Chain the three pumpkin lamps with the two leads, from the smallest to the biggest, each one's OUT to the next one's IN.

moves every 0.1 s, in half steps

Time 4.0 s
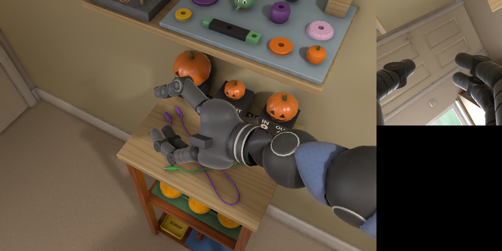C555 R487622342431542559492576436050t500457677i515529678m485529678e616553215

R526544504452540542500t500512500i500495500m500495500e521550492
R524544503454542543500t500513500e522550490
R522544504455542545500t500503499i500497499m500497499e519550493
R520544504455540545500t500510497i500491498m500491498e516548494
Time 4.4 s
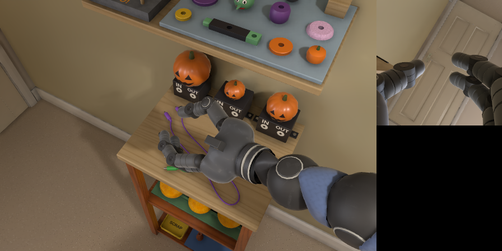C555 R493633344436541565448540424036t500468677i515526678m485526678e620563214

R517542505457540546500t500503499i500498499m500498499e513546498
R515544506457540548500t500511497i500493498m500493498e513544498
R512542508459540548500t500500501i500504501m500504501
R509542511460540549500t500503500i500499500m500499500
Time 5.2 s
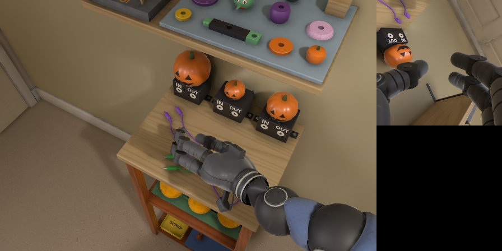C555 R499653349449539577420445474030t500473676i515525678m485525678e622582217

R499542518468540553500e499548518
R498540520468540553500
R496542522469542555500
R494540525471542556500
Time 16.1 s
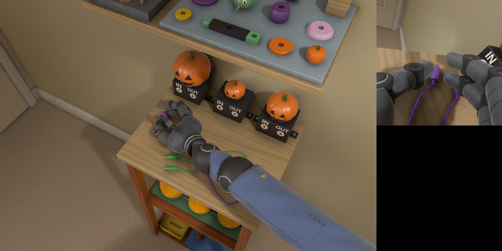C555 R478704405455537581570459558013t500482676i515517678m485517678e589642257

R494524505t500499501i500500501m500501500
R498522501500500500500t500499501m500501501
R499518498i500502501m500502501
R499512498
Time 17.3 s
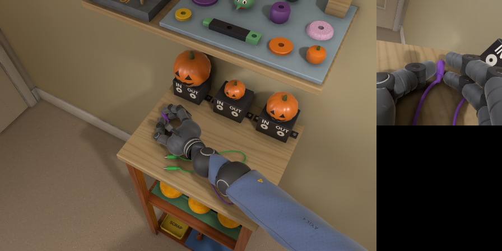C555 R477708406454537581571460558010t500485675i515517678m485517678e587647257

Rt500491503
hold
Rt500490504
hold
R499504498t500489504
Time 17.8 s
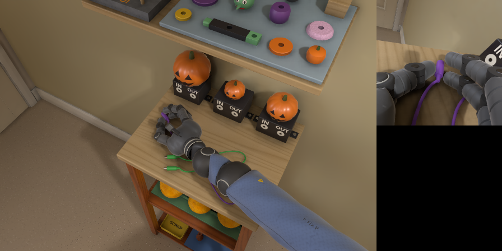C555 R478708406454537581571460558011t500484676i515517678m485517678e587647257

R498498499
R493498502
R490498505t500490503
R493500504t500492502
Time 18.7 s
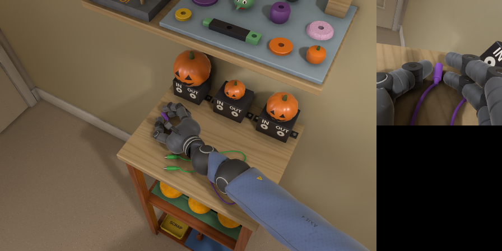C555 R477708407454537581571460558015t500480677i515517678m485517678e586647258

hold
Rt500495502
R498512501
Rt500494501
R498512501
hold
Rt500494502
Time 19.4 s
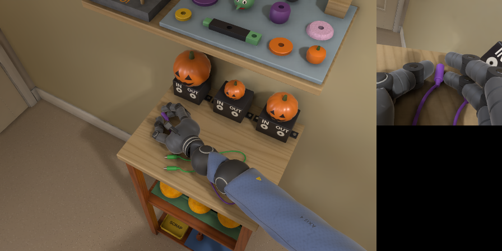C555 R476708407454536581571460558013t500481676i515517678m485517678e586648258

hold
Rt500500502i500495500m500496500
R498512499501500496500t500503501i500494500m500495500
R498512499502498494500t500504501m500495500
R500510500503498490500t500504501i500494500m500495500
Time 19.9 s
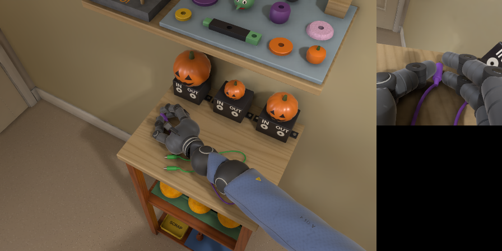C555 R476708407454536581570459559006t500485676i515512678m485514678e586648258

R500510500503498490500t500502500i500494500m500494500
R500512500502498492500t500502499i500498499m500497499
R500512500502498492500t500505497i500496497m500493496
Rt500509496i500495496m500490495
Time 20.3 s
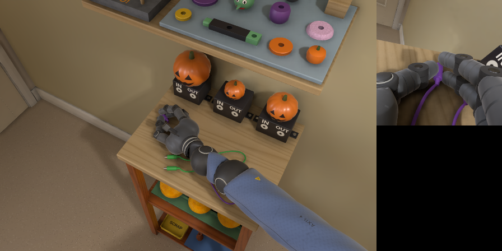C555 R476708407454536581567455559000t500488676i515507677m485514679e586647259

Ri500495497m500489495
Ri500496499
Ri500497499
hold
hold
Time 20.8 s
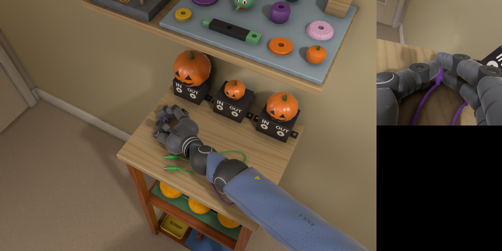C555 R476709407454537581567454559000t500490675i515503675m485514678e586646259

R502502499
R502492499
R501476498501502498500m500487495
R501458496502506499500t500505498i500499500m500489496e509484498
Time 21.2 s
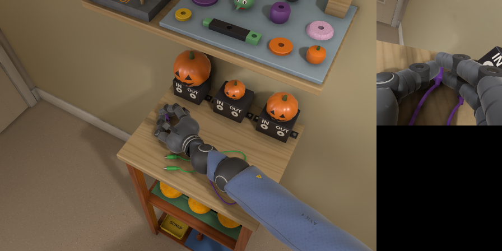C555 R477706407455537581567454558000t500489675i515503675m485514678e586646259

R507442492502514499500t500502499i500502501m500492497e511480499
R512440487501522498500t500501500e512484495
R517450486501528498500i500502501m500493498e508494494
R521466485501532498500t500503499i500501500m500492497e501504498
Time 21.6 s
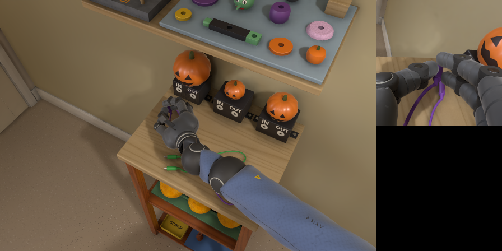C555 R481695405471537588576453545000t500487676i515505676m485513678e589642257

R522480483501536498500t500506498i500499500e493512502
R522488483501538496500t500507497i500498499m500492497e488516505
R519492485501536496500t500508497i500497499m500491497e481520509
R521496485501536498500t500508496i500497499m500490496e478522510
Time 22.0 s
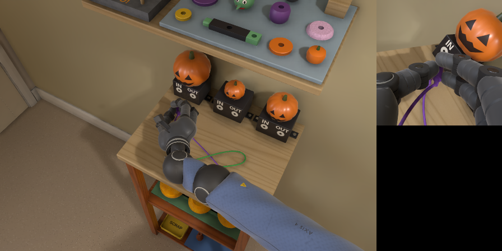C555 R487692401496537593584451523000t500489676i515504676m485513678e587644258

R524498484499538498500t500509496i500497499m500489495e475520513
R522498483499538496500i500497499m500488495
R521500485499538496500
R523502486499538496500
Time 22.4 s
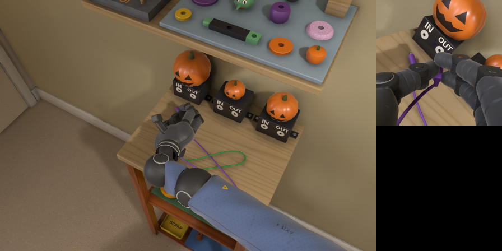C555 R494692398522538590586450499000t500489676i515503675m485513678e582648261

R523502486501538496500
R522502488499538498500
R520502487499538498500
R523504486499538496500
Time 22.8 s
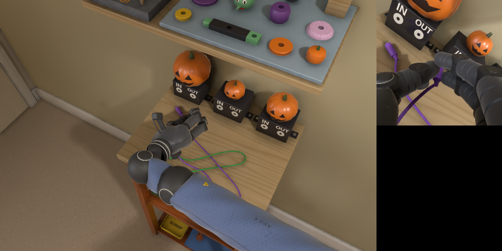C555 R500693395547538580582449476000t500489676i515503675m485513678e574652266

R520500489499534496500
R517502491499528498500
R513502491499522498500
R510500495499518498500t500507498i500499500m500489496
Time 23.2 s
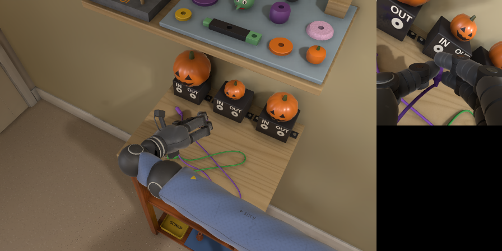C555 R504694393562538569576447462000t500489676i515503675m485513678e568653270

R503500497500510500500t500503499i500502501m500492497
Rt500502499m500493497
Ri500502501
hold
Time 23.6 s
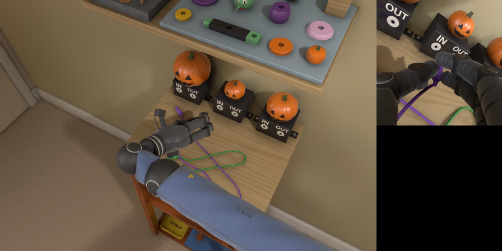C555 R505694392563538568575447459000t500487676i515504676m485512678e566654271

R498496501t500504499m500494498
R498488512497504497500
R499478525495506494500
R500468542494506492500
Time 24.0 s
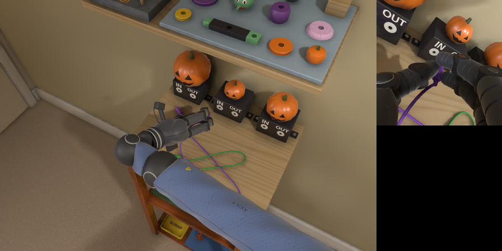C555 R505691397566538565572444459000t500488677i515505677m485513678e563654273

R504462556492508491500
R513466562494506492500t500504498m500493497
R518476560495504494500t500505498i500499499m500492497
R524486553t500506497i500498499m500491497
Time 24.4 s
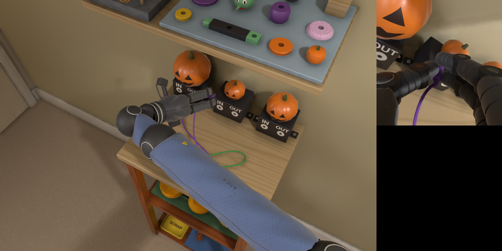C555 R509685410571538559567439458000t500488676i515504676m485513678e554653278

R523498542t500507497i500497499m500490496
R518508530t500508497i500497499m500489496
R511514520t500509496i500497498m500488495
R503518509t500507497i500499499m500489496
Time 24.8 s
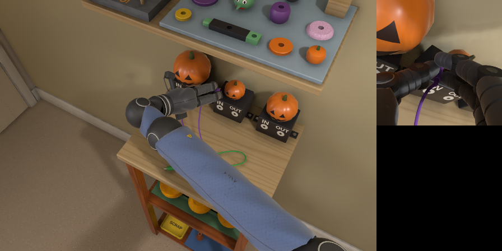C555 R513688416571537559567439458000t500489676i515503675m485513678e552653280

R499518502t500504499i500502501m500492497
R498516499t500502499m500493497
R498514499i500502501
R499510498t500503499m500492497
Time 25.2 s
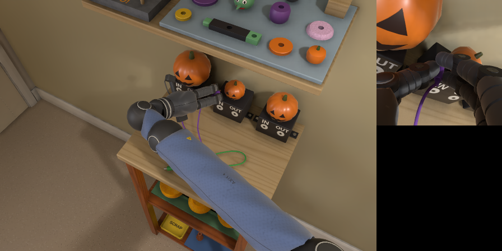C555 R513691417571537560567439458000t500489676i515505677m485514679e551653280

R499510498t500503498i500499499m500490496
Rt500504499i500498499m500488496
Rt500505498i500497499m500486495
R498496499t500505498i500497499m500485494
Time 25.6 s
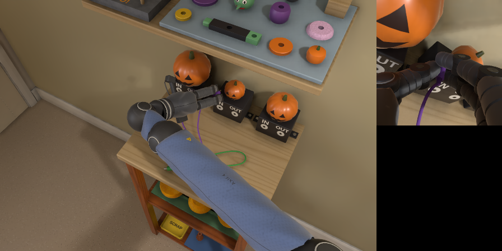C555 R513691416571537560567439458000t500490675i515504676m485515679e551654279

R499486498t500506497i500496498m500484493
R492476491t500507497m500484494
R484468485t500505499i500500499m500489496
R471472472t500502500i500503501m500491497
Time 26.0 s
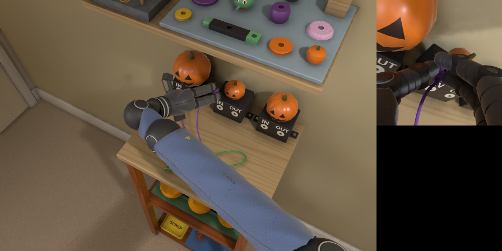C555 R511687414571537560568439458000t500488676i515503675m485514678e552653279

R457482462
R439494459502498501500i500501501
R425504463503496503500t500505497i500499500m500491496
R418512480507494504500t500504498i500499500m500492497
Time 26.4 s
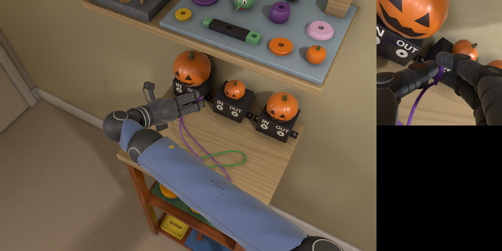C555 R497687407568537563570441459000t500487677i515504676m485513678e551653280

R415518500510492507500i500501500
R418522515512490510500
R422528523511488512500
R437532523510490509500t500505498i500499500m500491497
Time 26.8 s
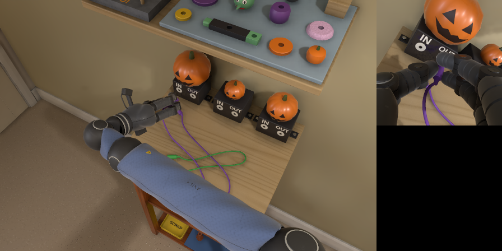C555 R480693411561536571577450460000t500487676i515505676m485513678e541653284

R455534518508492509500t500506497m500490496
R473532515t500507497i500497499
R489528509501496502500t500508497i500497499m500489496
R495514503t500504499i500501500m500491497
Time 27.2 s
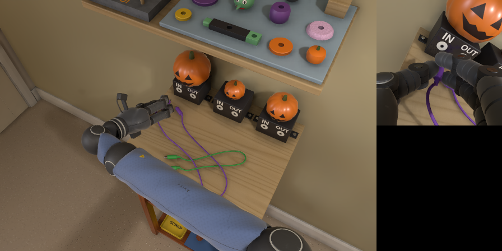C555 R475700414558536574579453461000t500488676i515503676m485513679e536655285

Rt500503499m500492497
hold
hold
hold
hold
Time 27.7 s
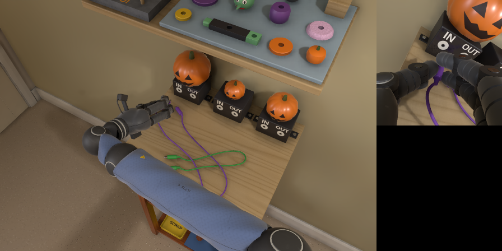C555 R475700414557536574580453461000t500487677i515505676m485513679e536655285

R508498515500494500500t500507498i500498500m500490496
R521500529500490500500t500510496i500496498m500487494
R528502533500490500500t500511495i500495498m500486494
R522500532500490500500t500512494i500494497m500484493
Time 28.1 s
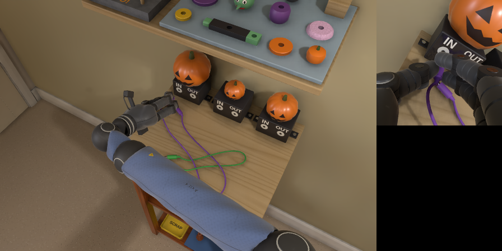C555 R479701420553536577582453466000t500488676i515503675m485513679e539656284

R515498527t500510496i500497499m500486494
R509496519t500508497i500499500e498498501
R505496512
R502496507t500509496i500498499
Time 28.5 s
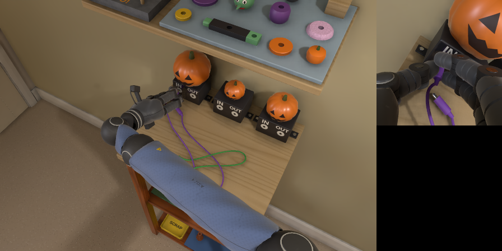C555 R482701425551536578582453468000t500488676i515502676m485513678e540656284

R501498504500498500500t500508496i500498499m500487494
R503496505
R503498505t500511495i500497498m500485493
R503498505t500513494i500495497m500484493
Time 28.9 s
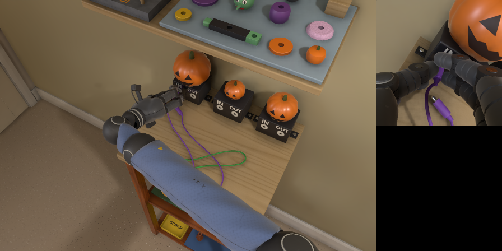C555 R482701425550536578583453468000t500488676i515502675m485513678e540656283

R504498507t500516493i500493497m500482492
R504498507t500518491i500492496m500480491
R504498507t500520490i500491495m500479490
R506498508t500521490i500491495m500478490
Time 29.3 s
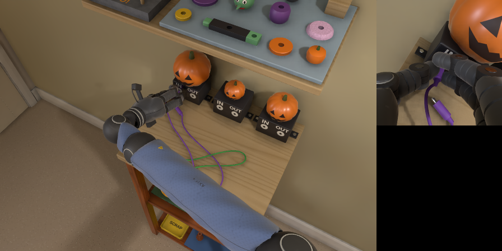C555 R483701426550536578583453468000t500489675i515500674m485513678e540656283

hold
hold
R504498507
R505498510
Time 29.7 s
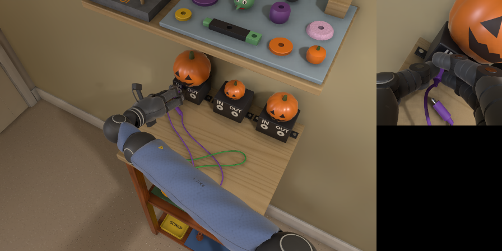C555 R483701426550537578583453468000t500490675i515500674m485512677e539656283

R507498511
R507500512
hold
R505498510
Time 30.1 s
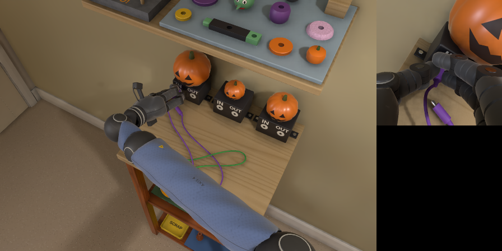C555 R483701427551537578583453468000t500490675i515500674m485513677e539656284

R507498511t500520490i500490496m500477490
R507498511
R507500512
R509500513t500522488i500491495m500479492
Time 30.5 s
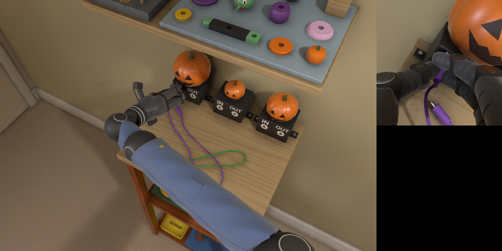C555 R483701427551537578583453468000t500490675i515499674m485513677e539657284

hold
hold
R505500510t500517492i500494497m500483494
R505500506t500512495i500498499m500486496
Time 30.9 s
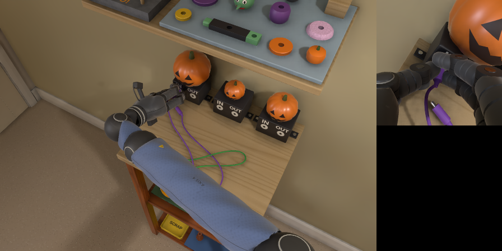C555 R483701427551537578583453468000t500490675i515500674m485513678e539657284

R503500503t500509496i500500499m500488497
R504500501t500508497i500501500m500490497
R502500499t500506498i500501501m500491497
Rt500505498i500502501
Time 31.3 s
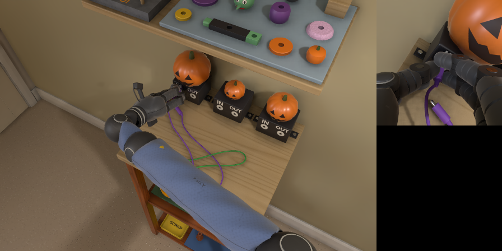C555 R484701427550536578583453468000t500490676i515502675m485514678e539656283

Rt500504498i500502501m500492497
Rm500493498
Rt500504499i500502501
Rt500504499
R500498500t500503499m500495499
Rt500501499i500501500m500498499
R500494500t500499500m500501500
R497486497t500498500i500502500m500502500
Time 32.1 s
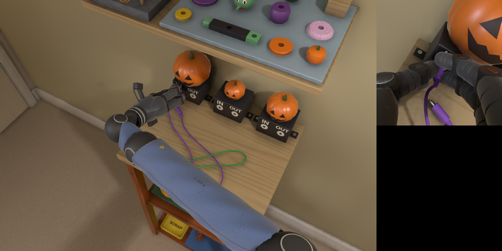C555 R484701427550536578583453468000t500488676i515503675m485514679e540656283

R493478494t500497500i500504500m500503500
R485462487t500495500i500508501m500505500
R483452478502498501500t500487501i500518502m500512500
R490460470501484502500i500517502m500509499
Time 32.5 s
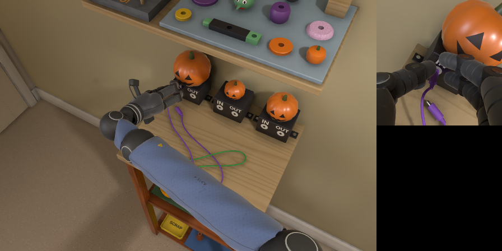C555 R481694424550536579583454469011t500482676i515511676m485520679e542654283

R503472463501472502500i500513502
R511484462501466504500t500496500i500507501e591510452
R510492466501464504500e589514447
R512498468501464504500e584518444
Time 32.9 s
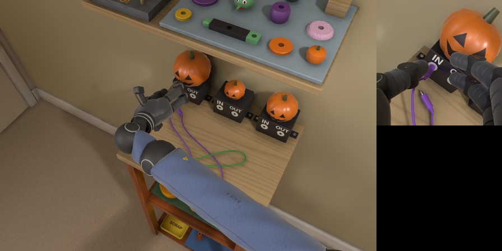C555 R482690417529537588589456489029t500473677i515524678m485526678e561656273

R511504470501464504500
R511506470501464504500
R510514467501464504500e569508443
R509518469499466504500e561500449
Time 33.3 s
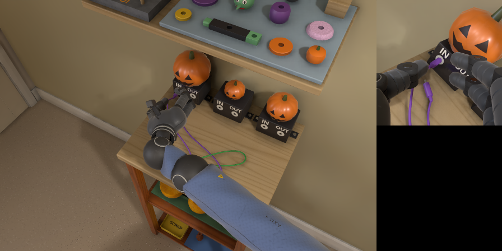C555 R484691410504537593590459512030t500473677i515525678m485526678e576658261

R506520475499472502500
R504520480500478500500
R501518484500484500500
R500508492
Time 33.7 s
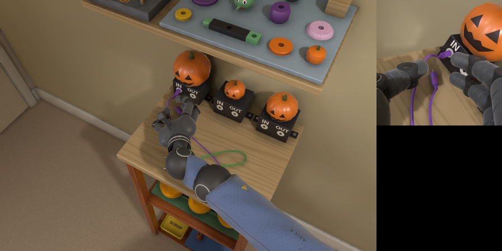C555 R485696405488537592587460527030t500473677i515525678m485526678e584658254

hold
hold
hold
R498498499500498500500t500504500i500496500m500497500
R501500504500488500500t500505500i500495500m500496500
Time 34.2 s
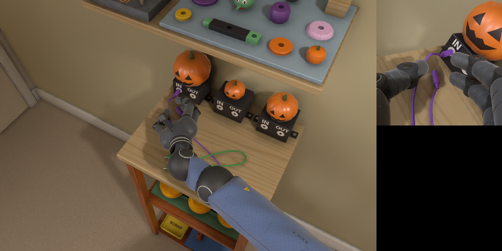C555 R485696405487537592587460529029t500474677i515525678m485525678e584658253

R503502509500480500500t500505500
R507502512500474500500t500505500i500495500m500496500
R509506513500470500500t500504500i500496500m500496500
R509508513498468499500m500496500
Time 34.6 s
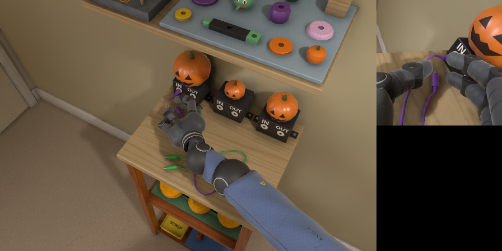C555 R486698408470537588580460544017t500480677i515519678m485521678e588655252

R508510515498468499500i500499500m500501500
R508518515499470502500t500505498i500497499m500498499
R509530513500470500500t500501500i500499500m500498500
R507536511500474500500t500503499i500498499
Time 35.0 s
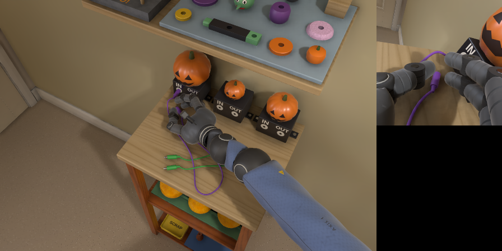C555 R488703411451537579568460562011t500484676i515516678m485519677e589653252

R503538509500482500500t500505498i500496499m500496499
R501536504500490500500t500498501i500501501m500499501
R498528499i500502501
R501524498t500495502
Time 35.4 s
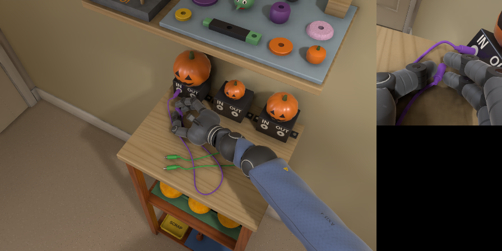C555 R488708412444537574562460567008t500486675i515516678m485517678e586654254

R500520500t500494502
R500518500t500493502
R500516500t500492502
Rm500501501
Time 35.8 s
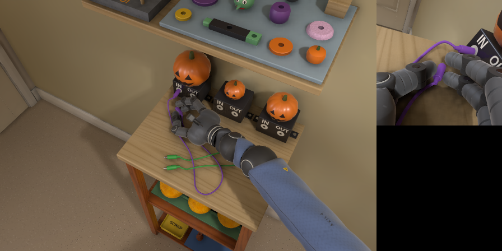C555 R488708412444537574562460567009t500485675i515517678m485516678e586655254

R499514498t500492503
R499514498t500491503m500502501
hold
Rt500490503m500502501
Rt500490504m500502501
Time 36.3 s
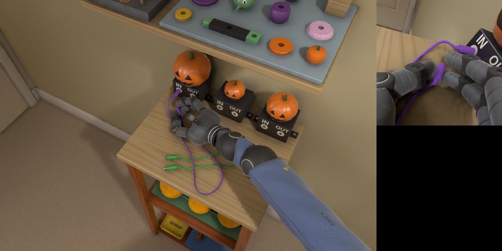C555 R488708413444537574563461567010t500484675i515517678m485517678e586655254

R499514498501498498500t500497503i500496500m500496500
R499512498501498496500t500501502i500495500m500494500
R499512498504498493500t500503501i500495500m500493499
R498512499505498491500t500504501i500495500m500492499
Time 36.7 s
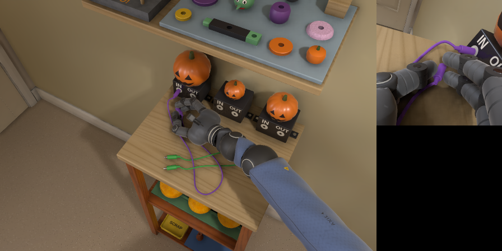C555 R488708412443537573561459568006t500486676i515513678m485517680e586654254

R498512499505498491500t500504500i500495500m500491498
R500512500504498493500t500499500i500495500m500496498
R500510500504498493500i500494500
R500510500504498495500i500494500
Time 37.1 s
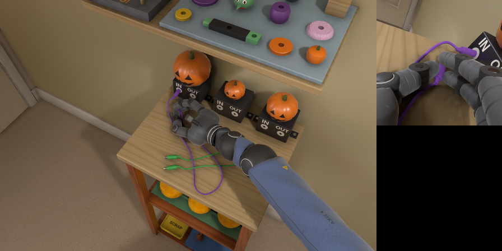C555 R488708412444538573558455568001t500488676i515507678m485515679e586653254

R501512498t500501500i500499499m500495498
Rt500506498i500497497m500492497
Rt500510496i500495496m500488496
Rt500511496i500494497m500487496
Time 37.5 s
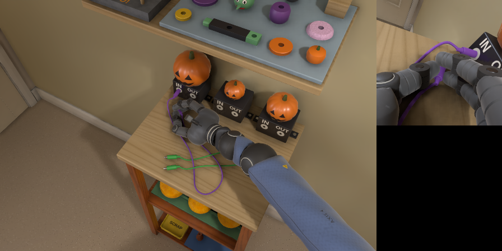C555 R488708412444539573558455568000t500490676i515504676m485516679e586653255

Rm500487495
hold
R502510501i500495498m500486495
R502502501
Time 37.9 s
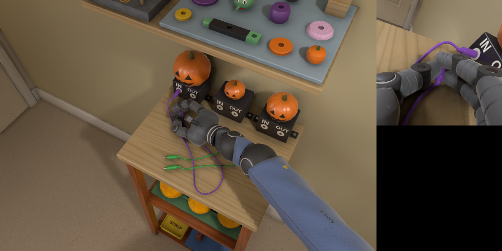C555 R488708412444539573558455568000t500491676i515503676m485516679e587653254

R502494501t500509496
R502478499504502499500
R503460497504506499500
R505446491504514499500t500507497i500496499m500488496e518488489
